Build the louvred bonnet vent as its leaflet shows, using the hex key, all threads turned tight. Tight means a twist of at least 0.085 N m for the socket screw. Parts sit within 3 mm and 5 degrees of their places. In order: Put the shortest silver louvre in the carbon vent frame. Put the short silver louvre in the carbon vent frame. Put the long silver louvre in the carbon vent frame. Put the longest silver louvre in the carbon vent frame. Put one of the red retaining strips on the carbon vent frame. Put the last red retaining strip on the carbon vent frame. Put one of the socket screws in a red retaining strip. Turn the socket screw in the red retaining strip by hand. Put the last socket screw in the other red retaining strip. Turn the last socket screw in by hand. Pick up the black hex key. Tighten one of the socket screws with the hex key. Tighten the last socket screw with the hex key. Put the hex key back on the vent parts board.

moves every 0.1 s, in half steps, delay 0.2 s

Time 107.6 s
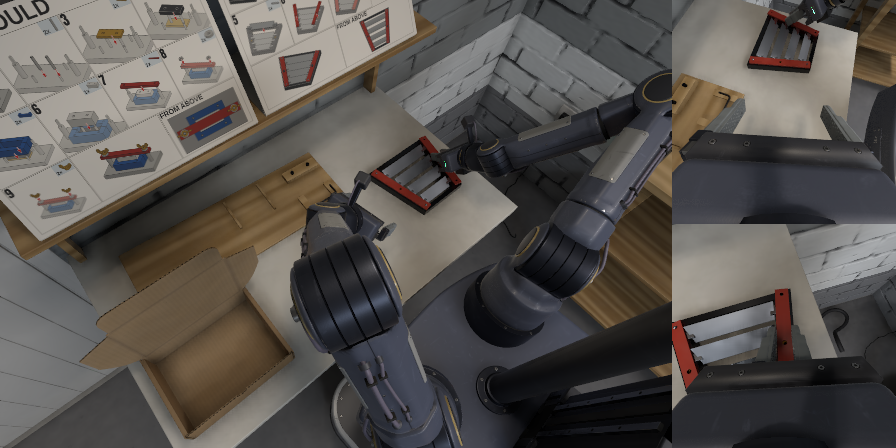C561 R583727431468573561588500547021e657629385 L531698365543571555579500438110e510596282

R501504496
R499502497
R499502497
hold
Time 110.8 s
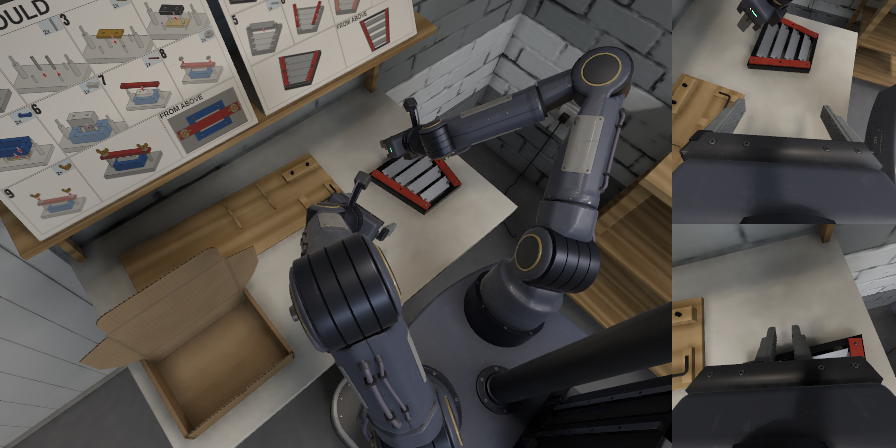C561 R541718433465575557586500552022e624631400 L531698365543571555579500438110e510596282

R398508465498496499500
R399506463498494499500e413536514
R399508463e415542510
R400508463500496500500
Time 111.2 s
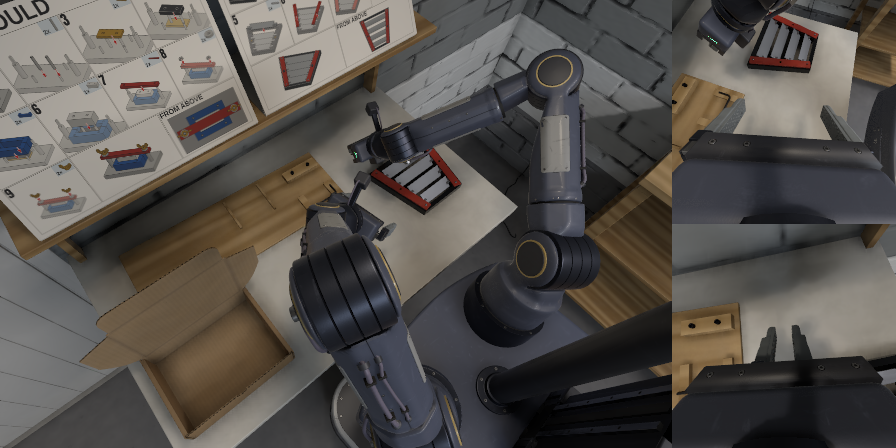C561 R519719427464576555584500555022e605637403 L531698365543571555579500438110e510596282

R399508463500494500500
R402506464498494499500
R406508465498496499500e419536484
R419506470500496500500
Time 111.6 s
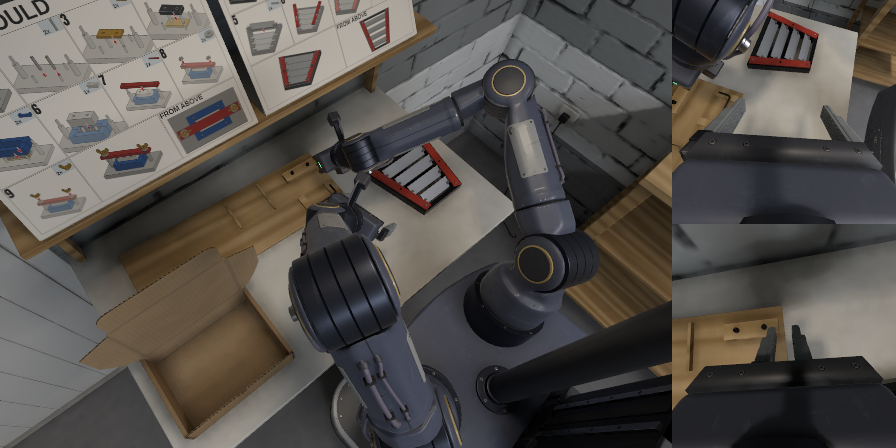C561 R495722419463576553582500558022e586644402 L531698365543571555579500438110e510596282

R444504478
R470500488499498502500
hold
hold
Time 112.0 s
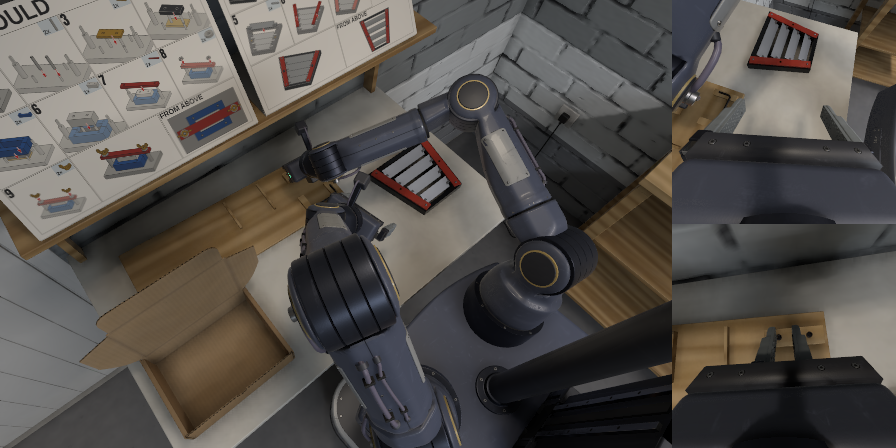C561 R482723414462577552580500559022e575649399 L531698365543571556579500438110e510596282

hold
hold
hold
hold
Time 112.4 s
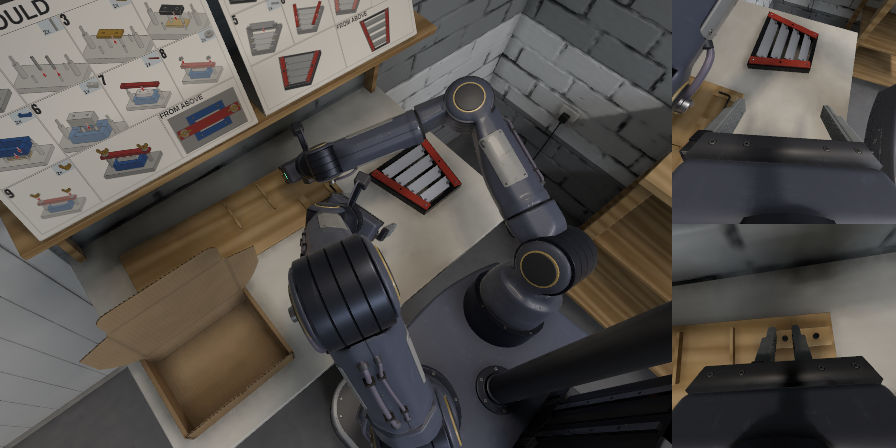C561 R482723414462577551580500560022e575649399 L531698365543571555579500438110e510596282

R502498501
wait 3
R501502496
R501508496
R499514496
R499516497
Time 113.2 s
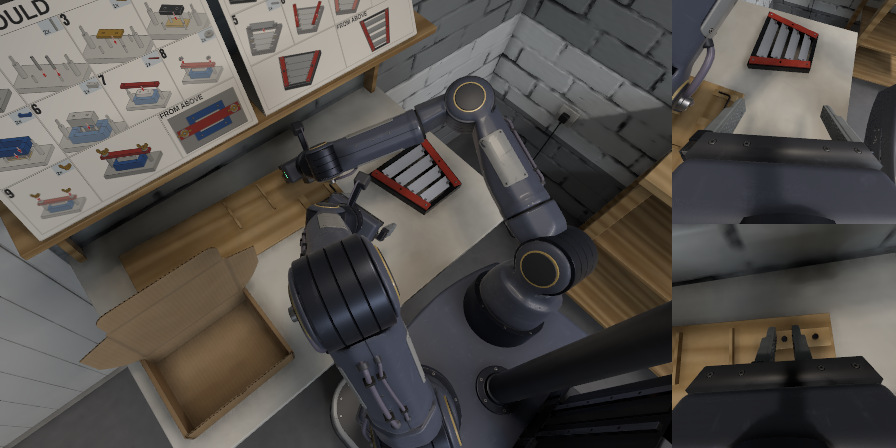C561 R482724414462577551580500560022e575649399 L531698365543571555579500438110e510596282

R501512498
R503508499
hold
R501500498
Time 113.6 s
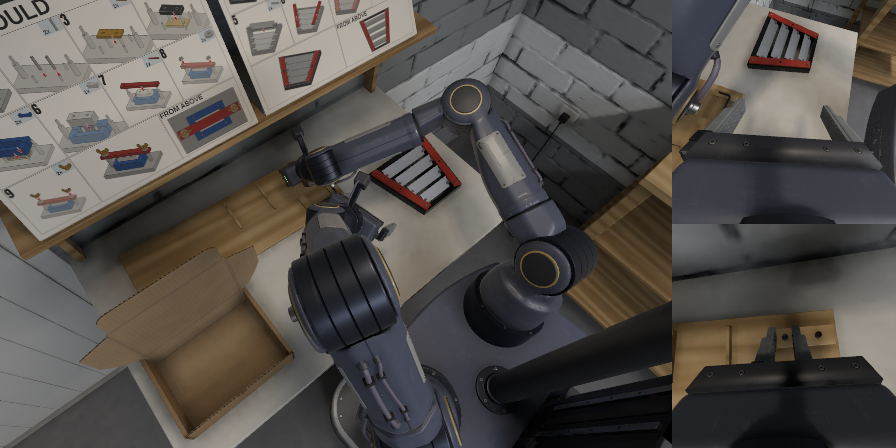C561 R482727414462577551580500560022e575651399 L531698365543571555579500438110e510596282

R501498498500500500478
hold
hold
hold
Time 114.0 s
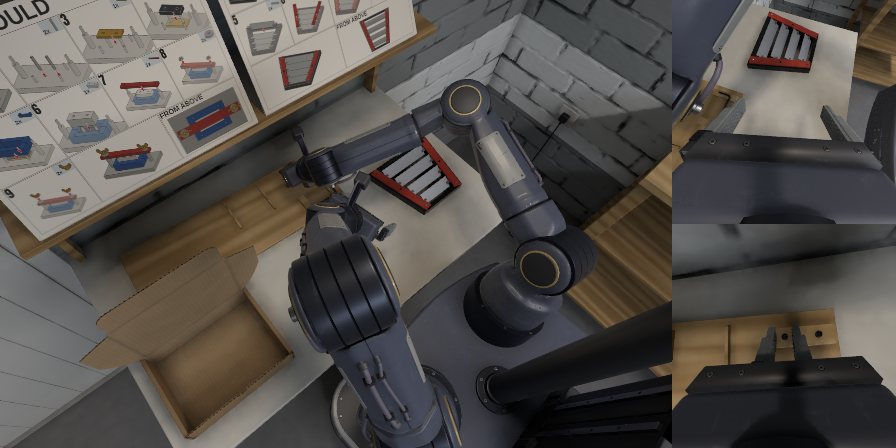C561 R482727414462577551580500560013e574651399 L531698365543571555579500438110e510596282

hold
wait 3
Re492490493
Re484472484
Re479456474
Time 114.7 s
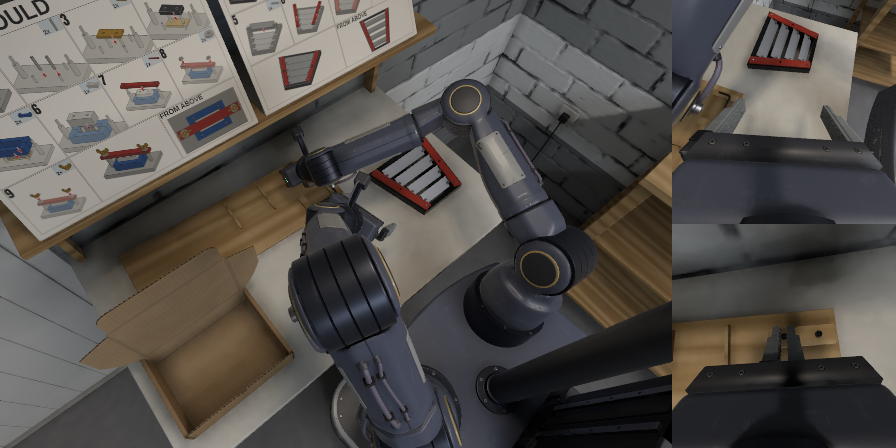C561 R482727414462577551580500560008e574650399 L531698365543571555579500438110e510596282

Re474452469
Re474452464
Re472458464
Re473460462
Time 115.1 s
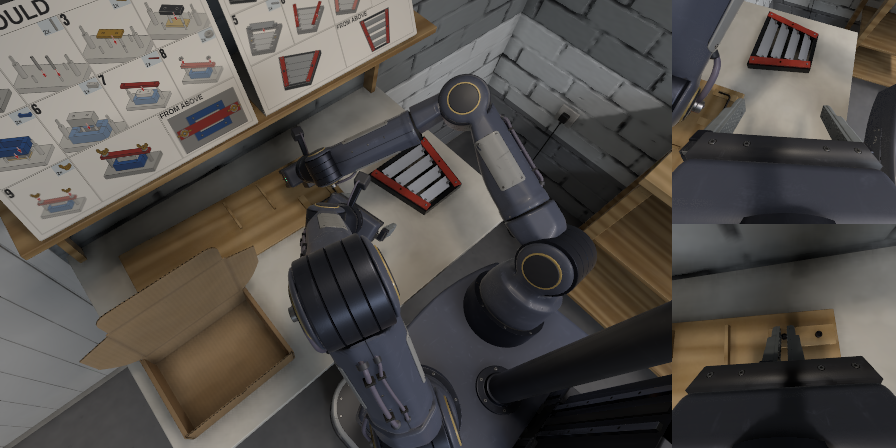C561 R482727414461577551580500560008e570640393 L531698365543571555579500438110e510596282

Re473464462
R501494498e481474469
R501490498e489484482
R503484499
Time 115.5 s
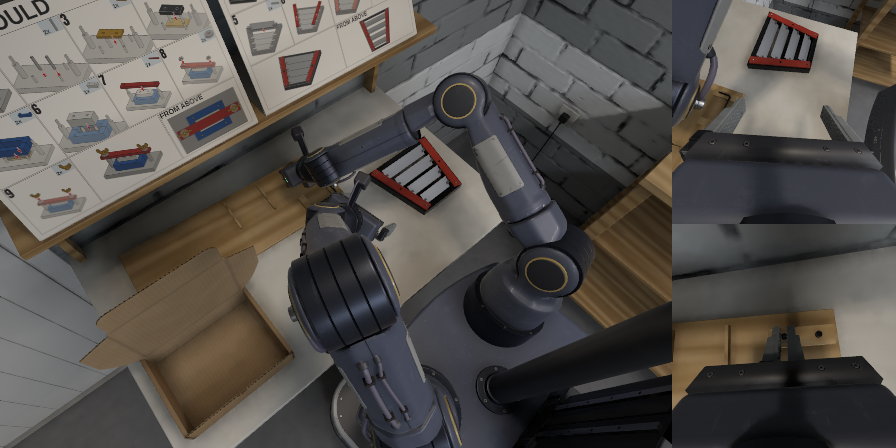C561 R482727414461577551580500560008e565632385 L531698365543571555579500438110e510596282

R503478499
R511472499501494498500
R525470500501488498500
R550476502500476500500
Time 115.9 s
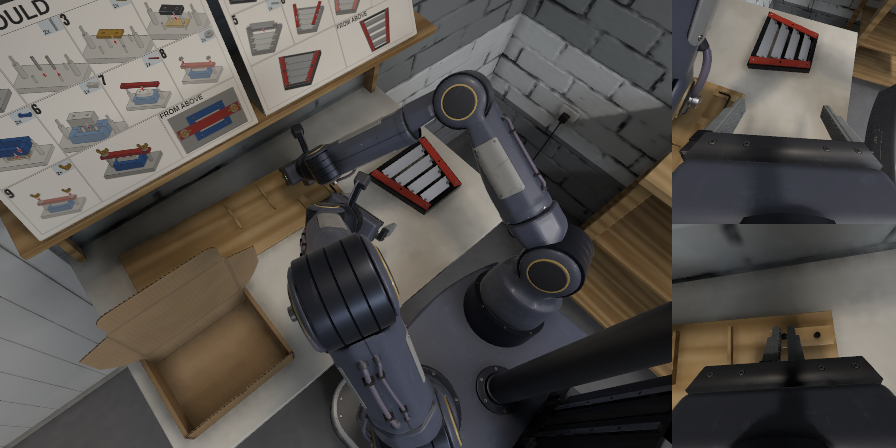C561 R482724414461577551580500560008e567629384 L531698365543571555579500438110e510596282

R576484499499464502500
R593492492500456500500
R600498484500452500500
R604502479500450500500
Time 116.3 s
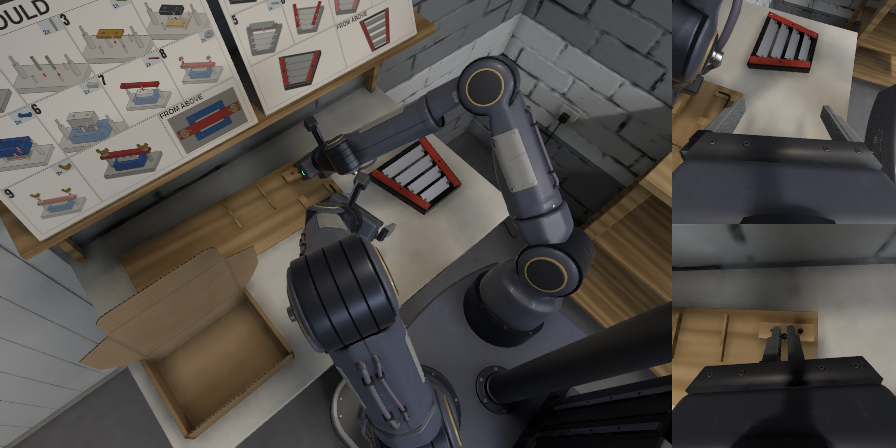C561 R494719414452576543566500575008e582620387 L531698365544571555579500438110e510596282

R602502476498450499500
R600502476498450499500
R602502476498450499500
R603502475500450500500
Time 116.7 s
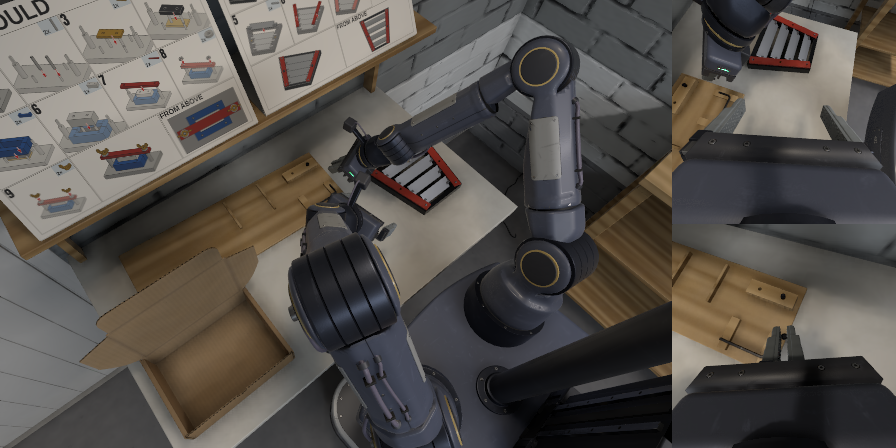C561 R515719410440577523536500593008e604615390 L531698365544571555579500438110e510596282

R605502475500450500500e570486485
R602502476500450500500
R600502478500452500500
R586508482498460499500
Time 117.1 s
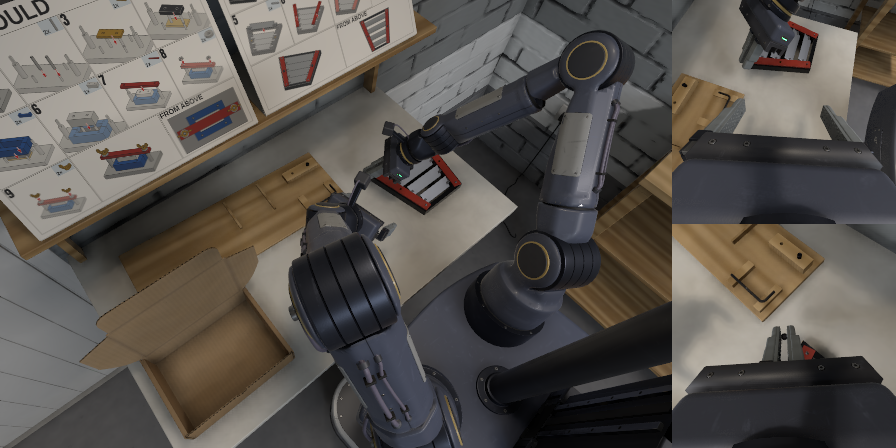C561 R537720406436577500500500600008e620612387 L531698365543571555579500438110e510596282

R568514486498468499500
R540516492500480500500
R518514495
R503508499
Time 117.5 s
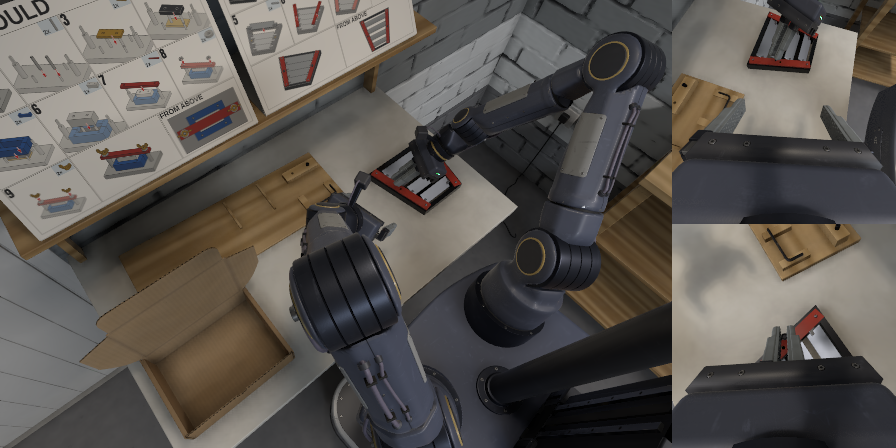C561 R553722402438577482473500596008e626613387 L531698365543571555579500438110e510596282

R500502500501500498500
hold
R499498497
hold
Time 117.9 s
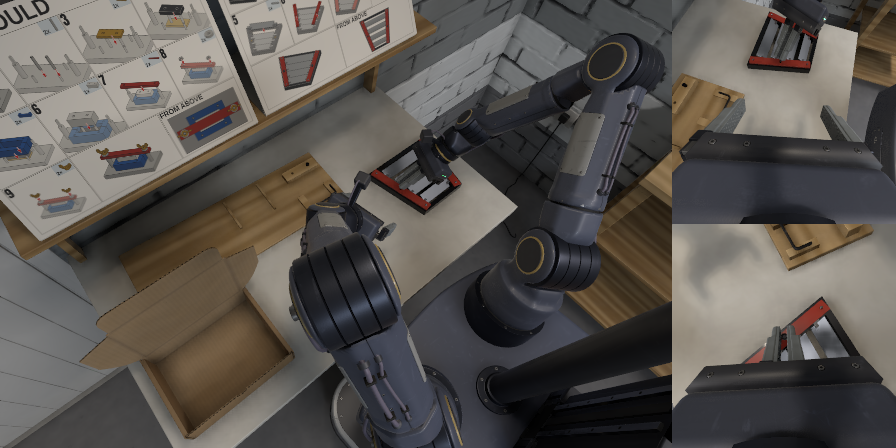C561 R554724402439577481471500596008e626614387 L531698365543571555579500438110e510596282

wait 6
R499500497498500499500
hold
R501502498497500501500
R501502498
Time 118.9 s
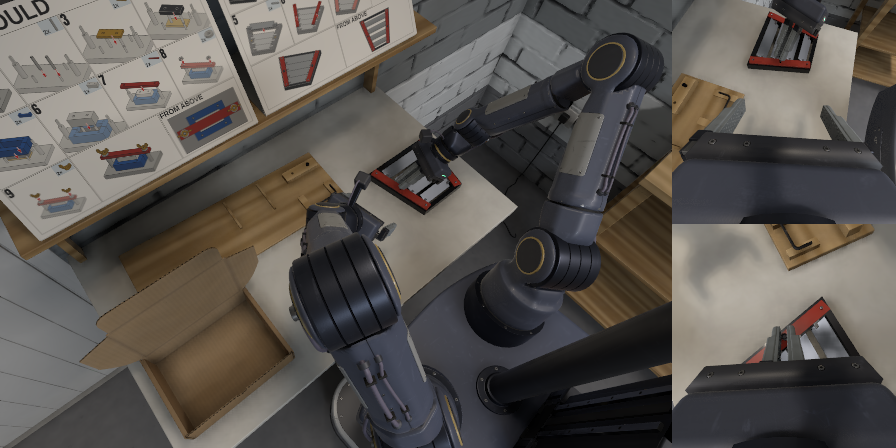C561 R554724402439577481472501596008e626614388 L531698365543571555579500438110e510596282

R501504498
R501504496
R501506496
R501506498
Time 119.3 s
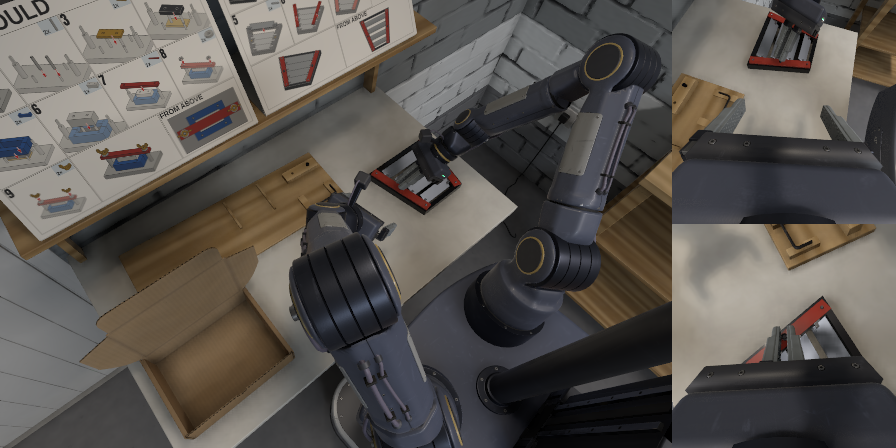C561 R554725402438576480472502596008e626615389 L531698365543571555579500438110e510596282

R499506497
R499504497
hold
hold
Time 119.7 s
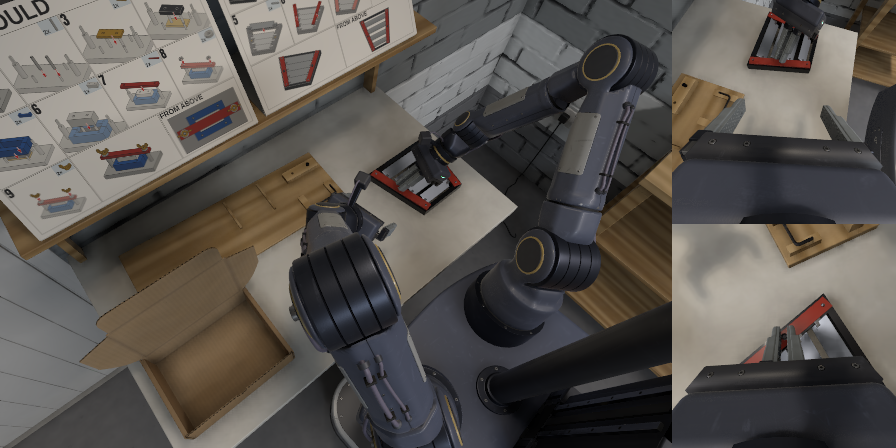C561 R554726402438576480472502596008e626616389 L531698365543571555579500438110e510596282

R501502498501500498512
hold
hold
hold
R499502497
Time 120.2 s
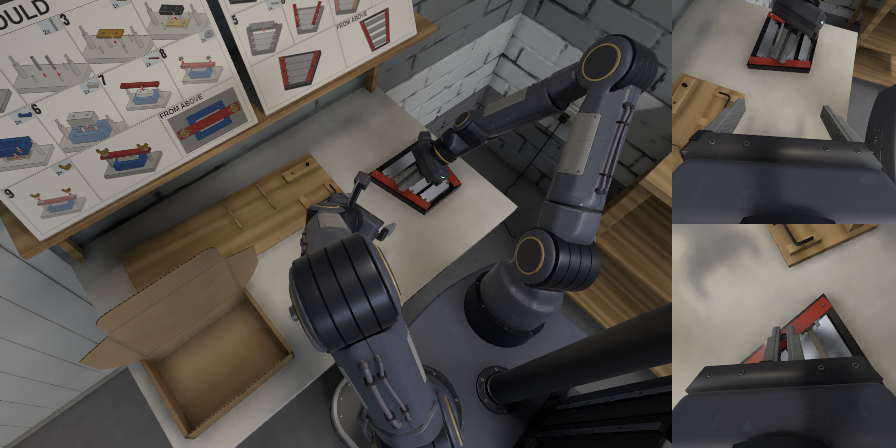C561 R554726402439577480472502596015e626616389 L531698365543571555579500438110e510596282

hold
hold
hold
R501496496503488499500
R500494494506464494500
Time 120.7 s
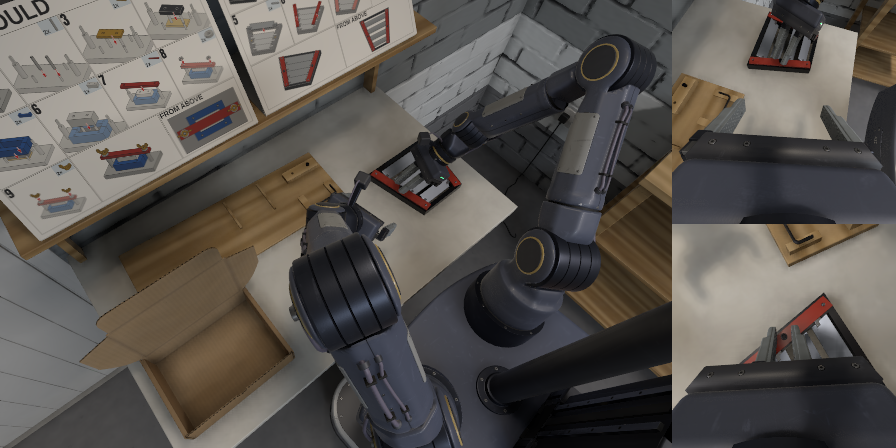C561 R554727402439577480471502596020e626616390 L531698365543571555579500438110e510596282

R500494494510446489500
R502498494511436487500
R504500495513428485500
R503500497516422484500
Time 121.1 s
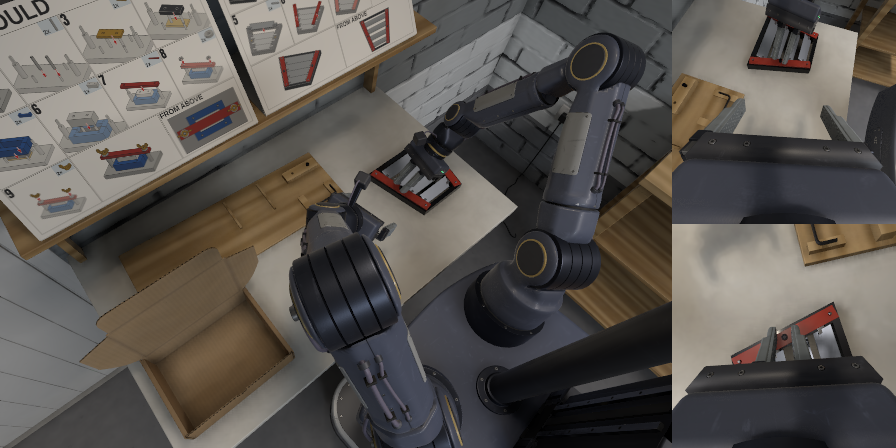C561 R555726401457583464435500576020e618616390 L531698365543571555579500438110e510596282

R503500497519416485500
R505500497523410488500
R505500497525402493500e446498493
R504500499526400498500
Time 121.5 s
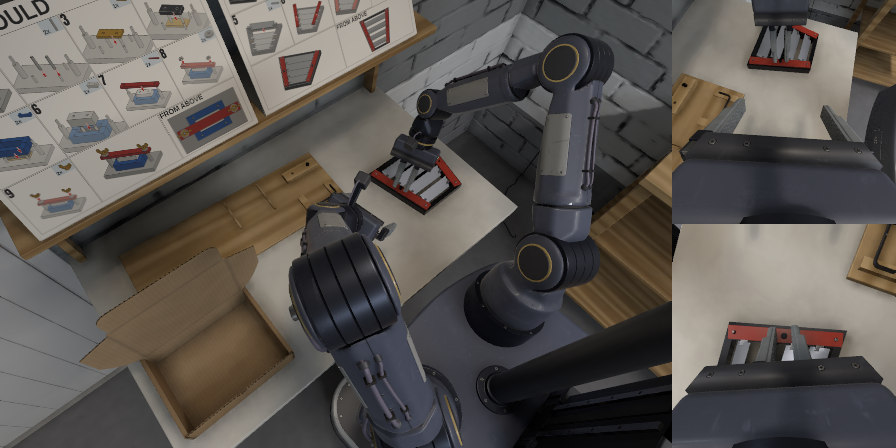C561 R555727401486590459405499531020e607617392 L531698365543571555579500438110e510596282

R504500501527400500500
R504500501525404506500
R502500501524404510500
R500502500521410513500
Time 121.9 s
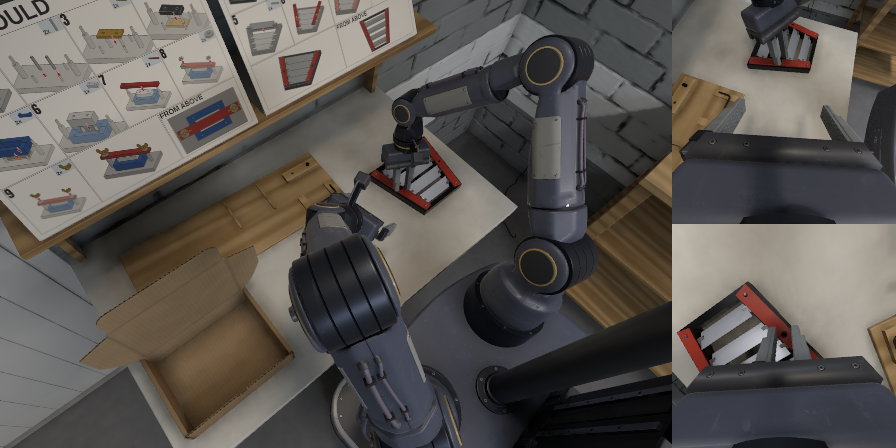C561 R556727402510597479412499452020e600615389 L531698365543571555579500438110e510596282

R500502500516418516500
R499500502512426516500e530498504
R500502500510438514500e547514517
R499502497506450513500e568538537
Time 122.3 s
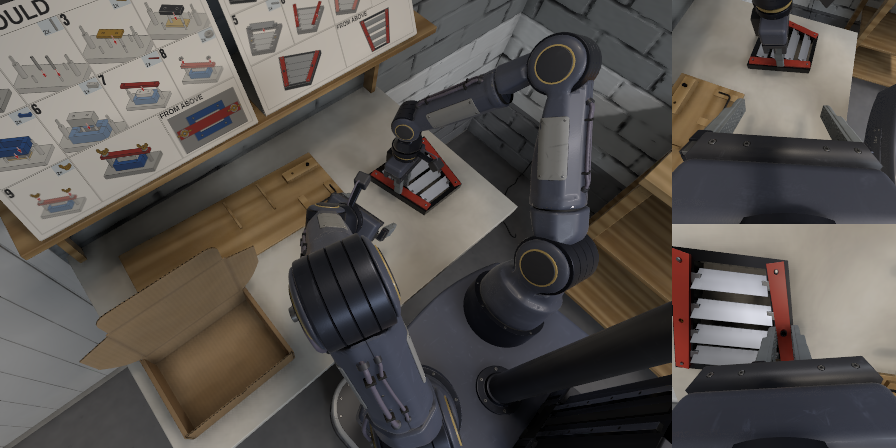C561 R556727402506600496454499411020e603613387 L531698365543571555579500438110e510596282

R499502496503458511500e588568554
R500498500504472508500e576566546
R501498503503488503500
hold
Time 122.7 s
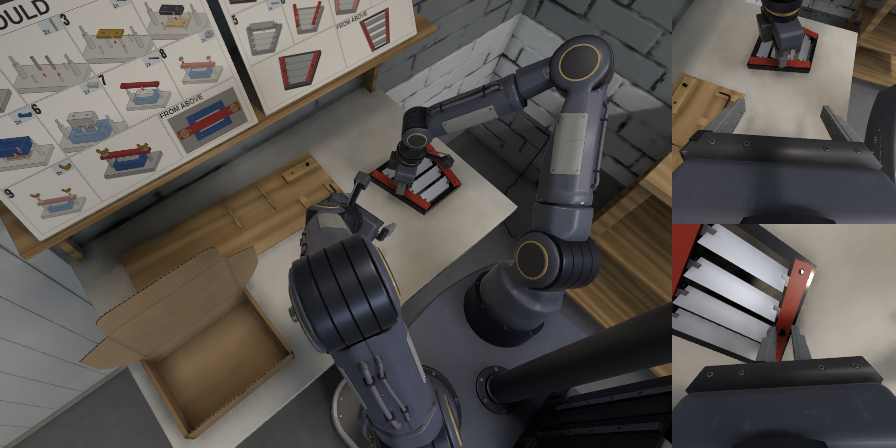C561 R556728402501600500477500403020e619623396 L531698365543571555579500438110e510596282

hold
hold
R499498497499502502494
hold
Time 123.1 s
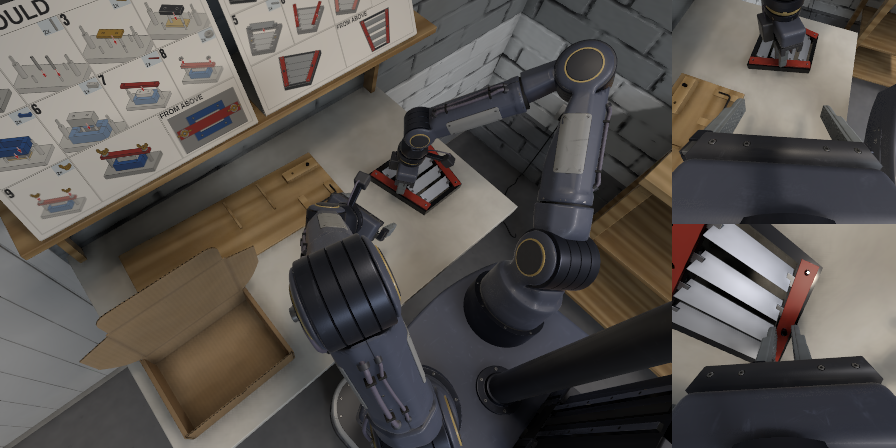C561 R556728403500600500479500402020e620624397 L531698365543571555579500438110e510596282

R501498498500500500500
hold
hold
R501498496500500500495
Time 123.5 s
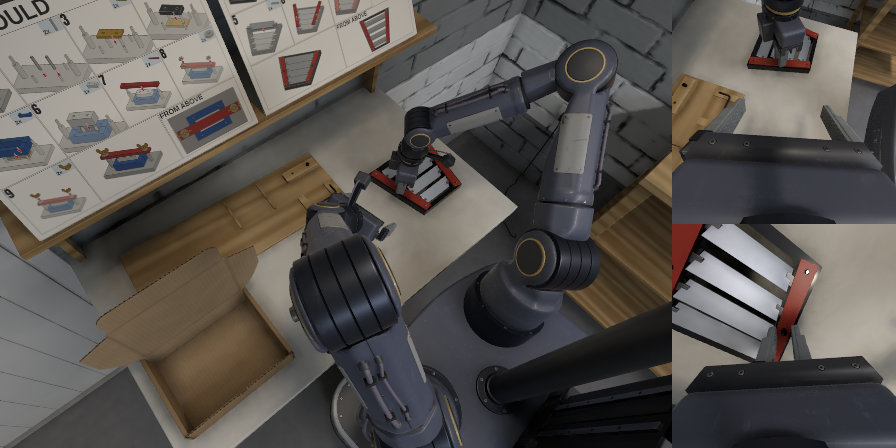C561 R556728403500600500478500402014e620624397 L531698365543571555579500438110e510596282

hold
R501498498500500500497
hold
hold
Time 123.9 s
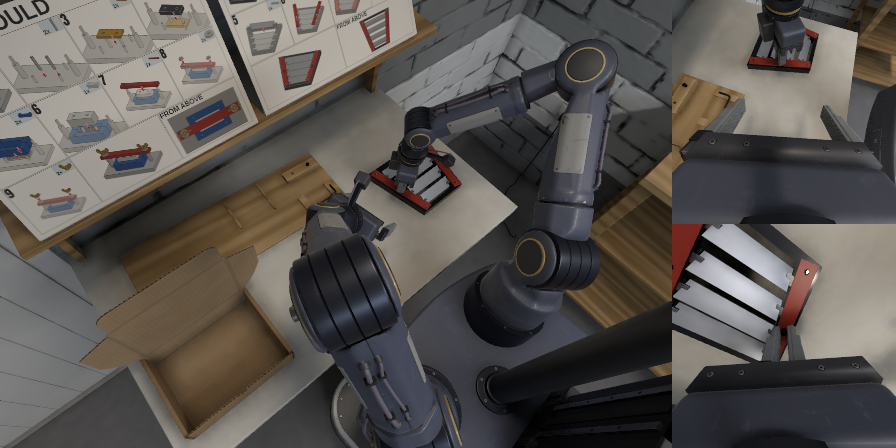C561 R556728402500600500478500402009e620624397 L531698365543571555579500438110e510596282

R501498498500500500497
R501498498500530500500
R501498498500576500500
R499498496500606500500
R499498496500614500500
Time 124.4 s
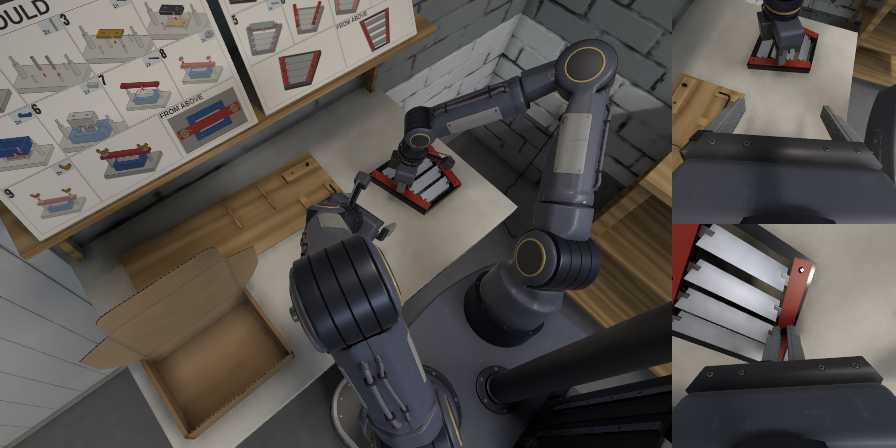C561 R556728403500600500454499411009e619623396 L531698365543571555579500438110e510596282

R499498496500618500500e483482488
R501498498500618500500
R501498498500618500500
R501498498503616499500
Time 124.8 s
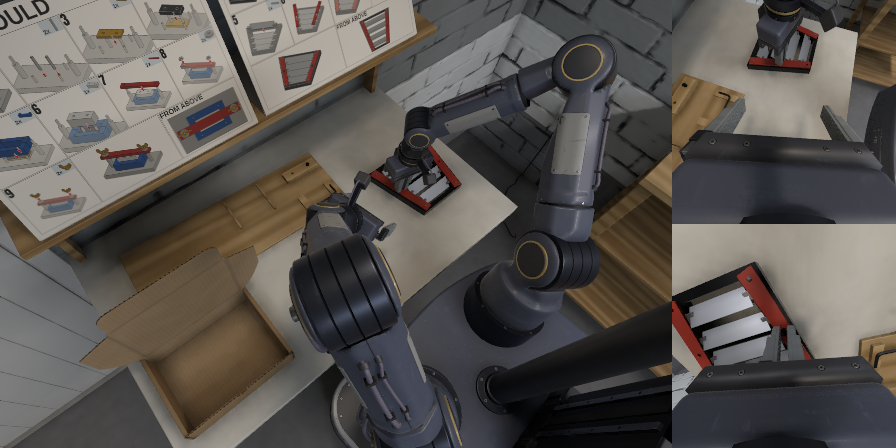C561 R556728402499600499403499475009e615619393 L531698365543571555579500438110e510596282

R501498498503616499500
R501498498500618500500
R501498498499616502500
R501498498500616500500
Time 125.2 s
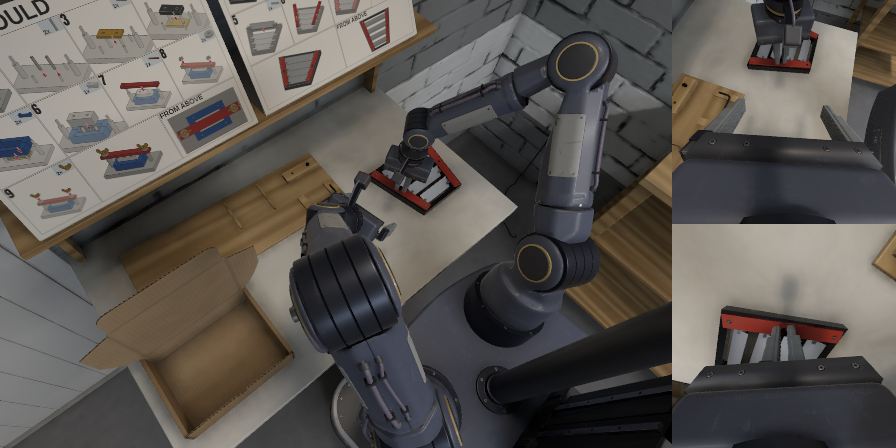C561 R556728402500600500417500556009e610614389 L531698365543571555579500438110e510596282

R501498498500616500500e478488489
R501498498500618500500
R501498498500616500500
R500498500500616500500
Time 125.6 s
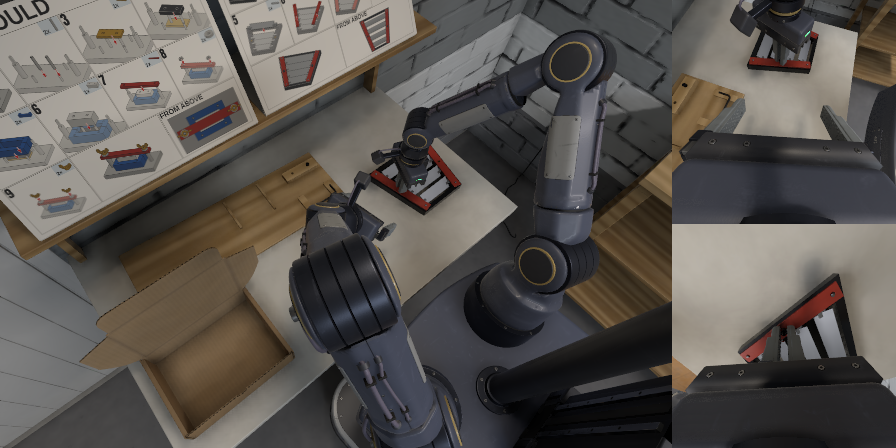C561 R556728402500600500488500599009e606611386 L531698365543571555579500438110e510596282

R500498500500616500500
R501498498500616500500
R501498498501618498500
R501498498501618498500
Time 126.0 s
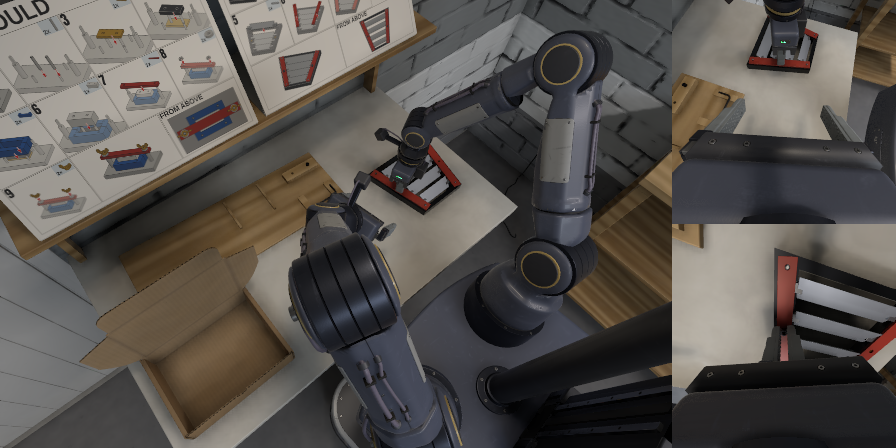C561 R556728402500600500574500567009e600608382 L531698365543571555579500438110e510596282

R501498498500616500500
R501498498500618500500e476492482
R501498498500616500500
R501498498502614501500
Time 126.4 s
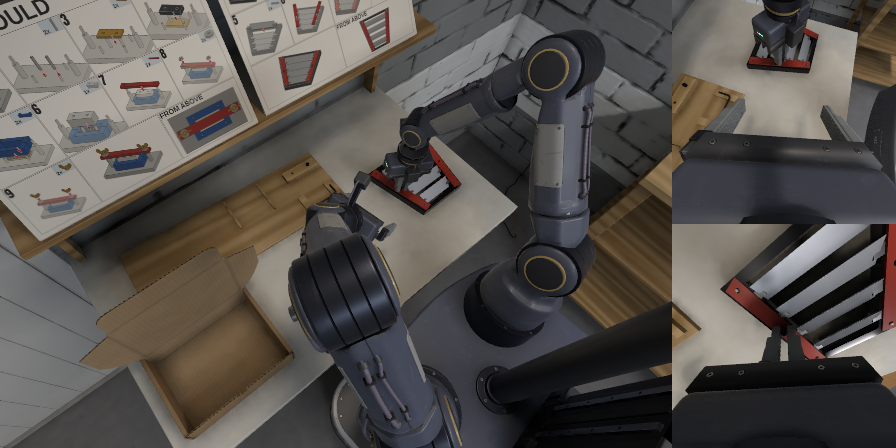C561 R556728402500600499599499488009e594606377 L531698365543571555579500438110e510596282

R501498498502616501500
R501496498500618500500
R503496497500616500500
R501496498500616500500
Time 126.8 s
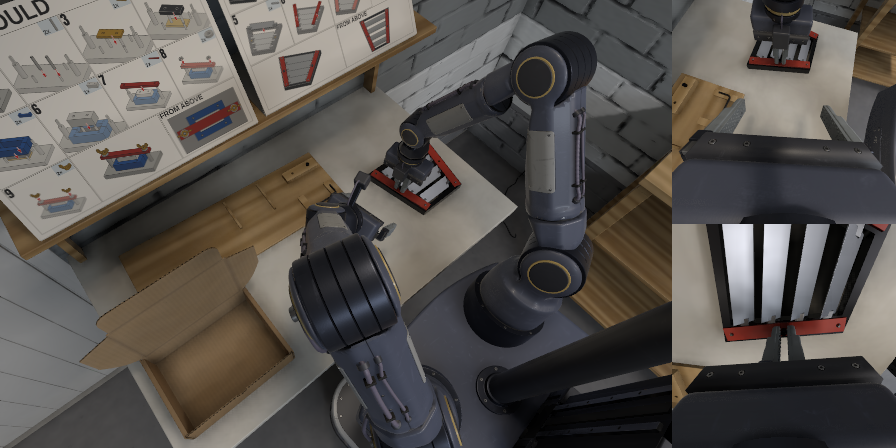C561 R556728402500600499555499417009e588604373 L531698365543571555579500438110e510596282

R501496498500614500500e469498479
R500496500500616500500
R501498498500586500500
R501498498503542499507
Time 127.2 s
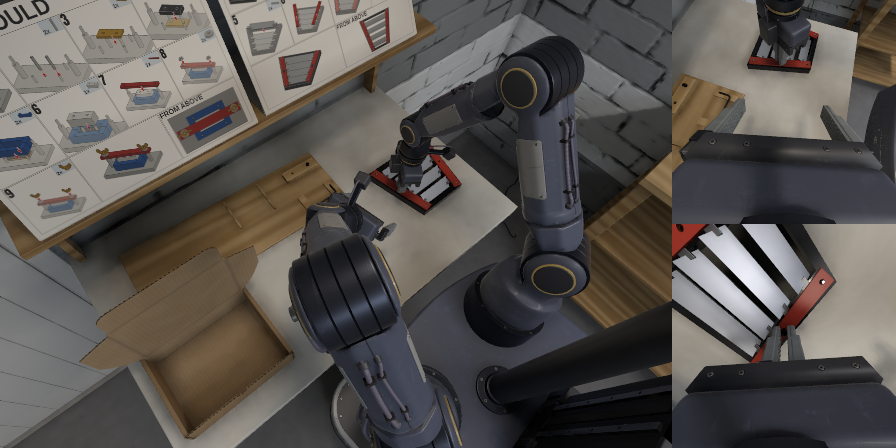C561 R556728402499600499485499401009e581604368 L531698365543571555579500438110e510596282

hold
R501496498
hold
hold
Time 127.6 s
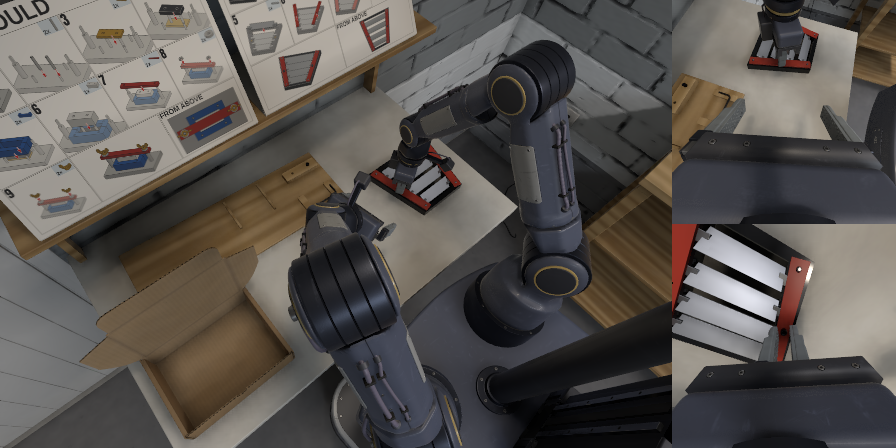C561 R556728402500600500467500406016e578603366 L531698365543571555579500438110e510596282

R501500498500470500500
R501498498500424500500
R503498499500394500500
R503498499498384499500
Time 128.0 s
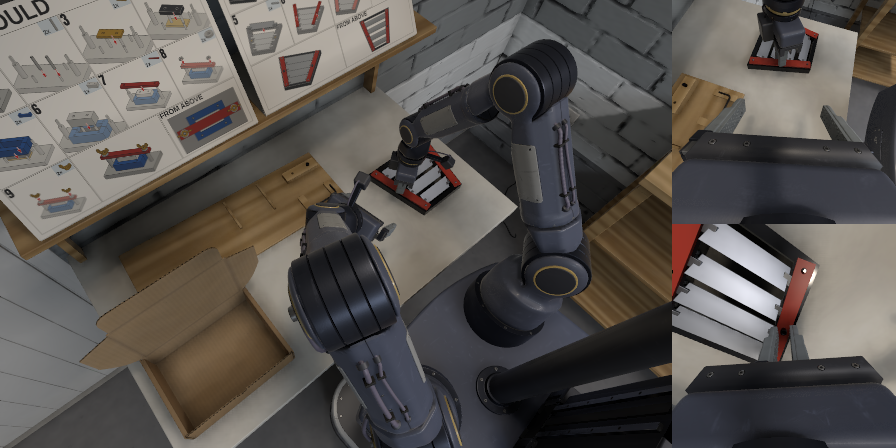C561 R556728402500600500492500400016e581603367 L531698365543571555579500438110e510596282

R501498498498384499500e540506532
R501498498500382500500
R501498498500386500500
R501498498500384500500
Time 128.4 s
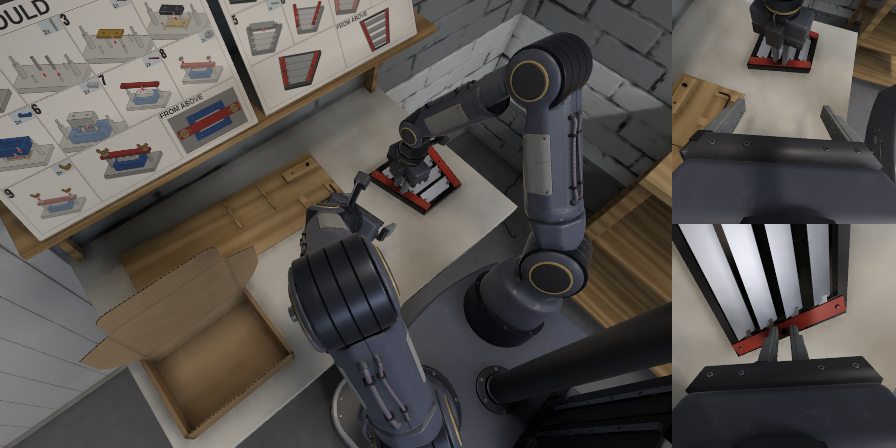C561 R556728402500600500577500436016e589604373 L531698365543571555579500438110e510596282

R501498498500386500500
R501500498500386500500
R501500498500384500500
R501498498500386500500
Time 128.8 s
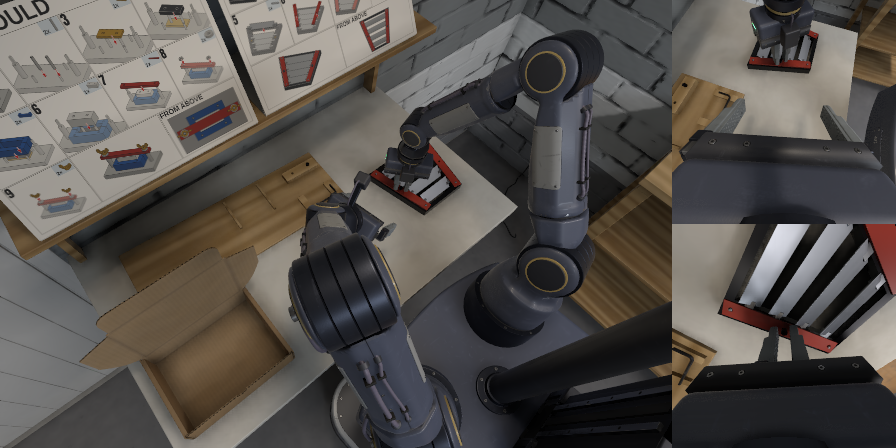C561 R556728402500600500600500506016e595606378 L531698365543571555579500438110e510596282

R501498498500386500500
R501498498500384500500
R501500498500384500500
R501500498500384500500
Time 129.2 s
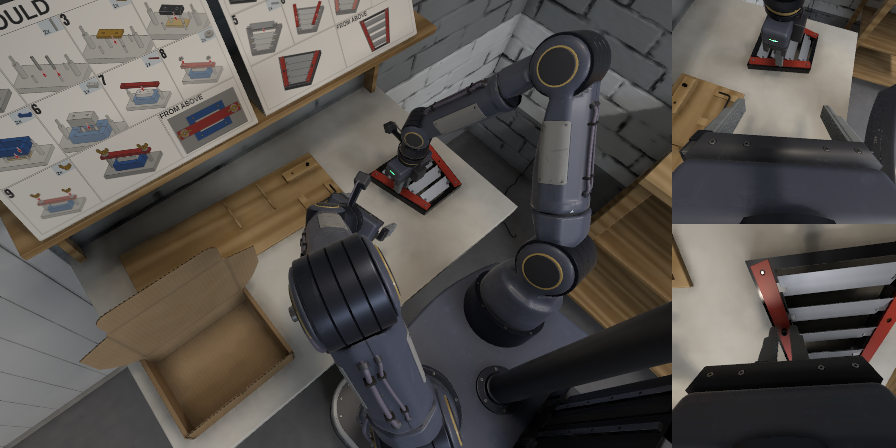C561 R556728402500600500562500579016e600608382 L531698365543571555579500438110e510596282

R501498498501386498500e526518523
R501498498501384498500
R501498498500384500500
R501500498500382500500
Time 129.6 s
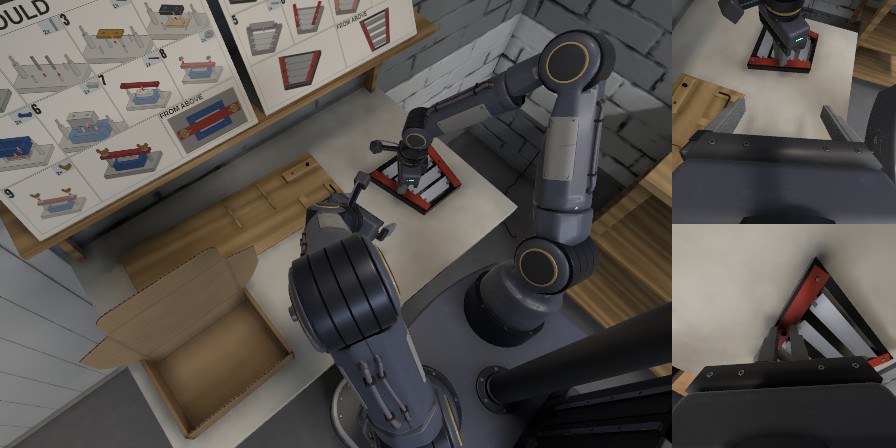C561 R556728402500600501482500598016e606611386 L531698365543571555579500438110e510596282

R501498498500384500500
R499498497500384500500
R501498498500384500500
R501500498500384500500
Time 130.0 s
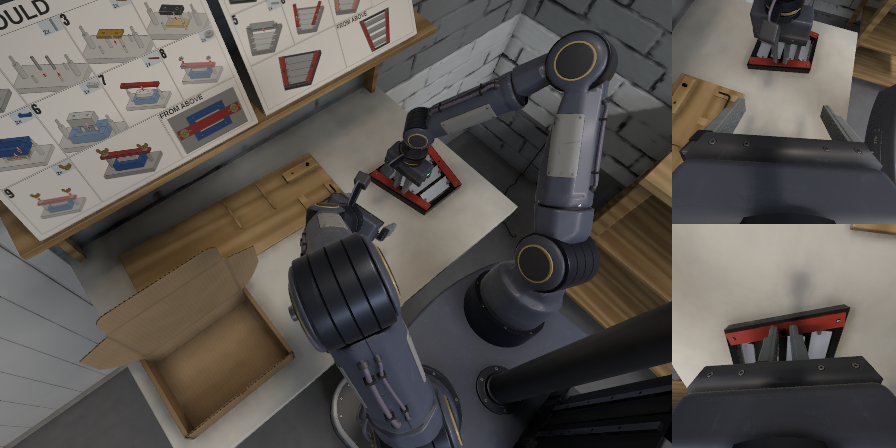C561 R556728402500600500409500542016e611614390 L531698365543571555579500438110e510596282

R501500498500382500500
R501498498500384500500e524526518
R501498498500384500500
R501498498500384500500
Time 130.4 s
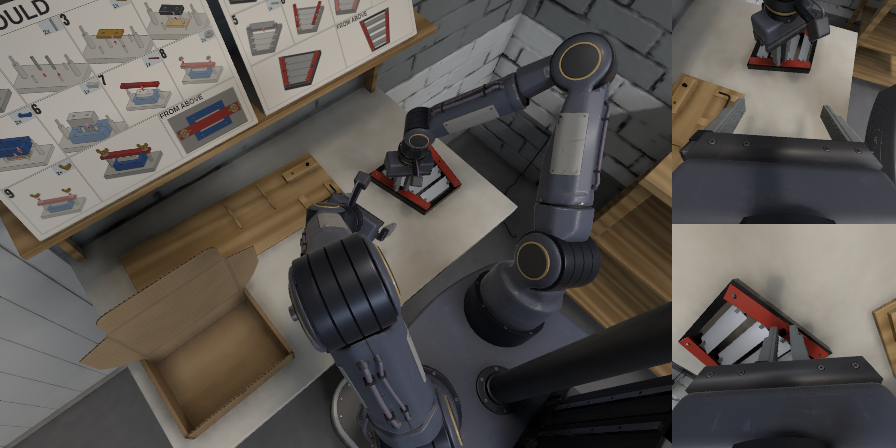C561 R556728402500600500405500469016e615619393 L531698365543571555579500438110e510596282

R499500497500384500500
R501502498500384500500
R501500498500414500500
R501500496500458500500
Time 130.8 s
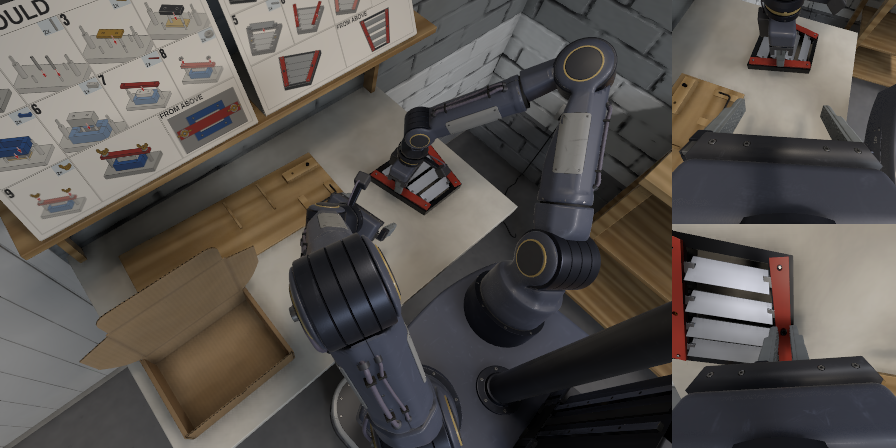C561 R556728402500600500469500405016e619623396 L531698365543571555579500438110e510596282

hold
R501498498500500500500
hold
R501498498500500500494
hold
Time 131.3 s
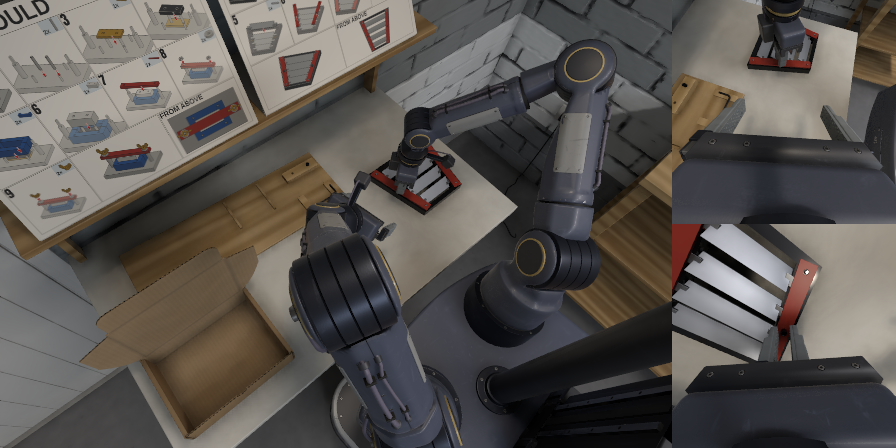C561 R556728402500600500478500402016e620624397 L531698365543571555579500438110e510596282

hold
hold
R501498498500500500497
hold
R501498498500500500497
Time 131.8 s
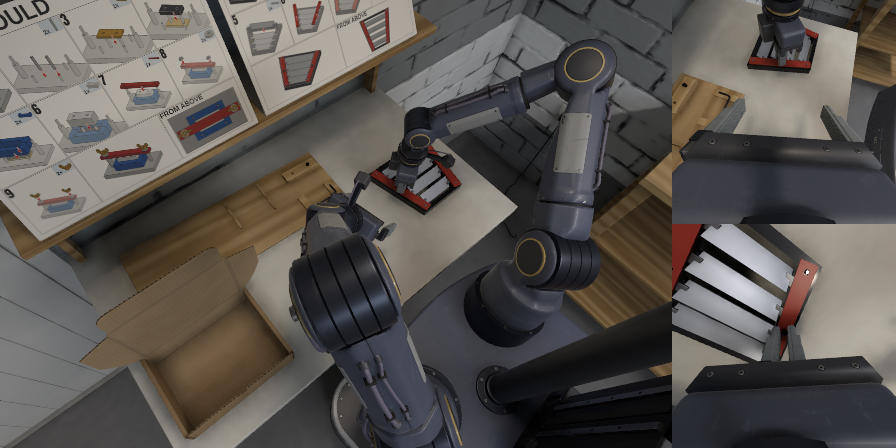C561 R556728402500600499478500402010e620624397 L531698365543571555579500438110e510596282

R501498498502530501500
R501498498502576501500e491490495
R500498500502608501500
R501498498500614500500
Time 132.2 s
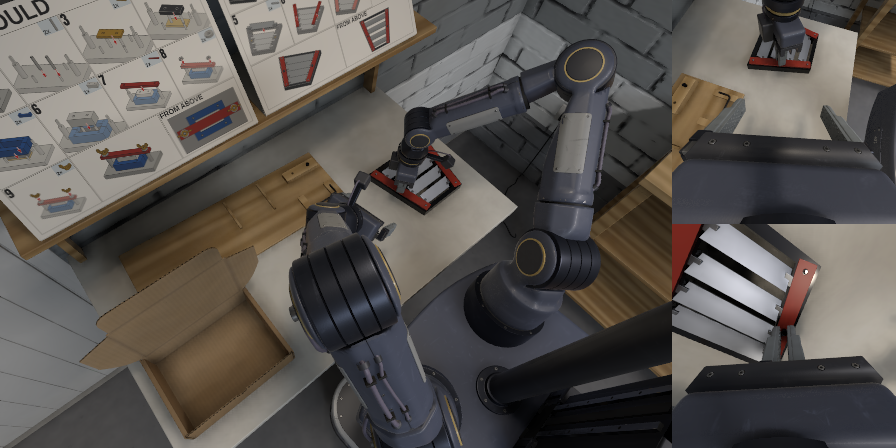C561 R556728402500600500454500411009e619623396 L531698365543571555579500438110e510596282

R501498498500616500500
R501498498500616500500
R501498498500616500500
R501498498500616500500
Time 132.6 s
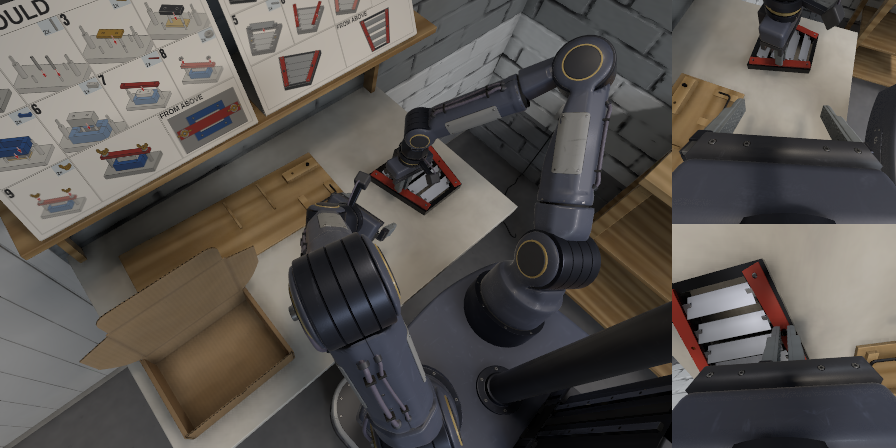C561 R556728402500600500403500476009e615619393 L531698365543571555579500438110e510596282

R501498498500616500500
R501498498501616498500e479486487
R501498498501616498500
R499498497502616501500
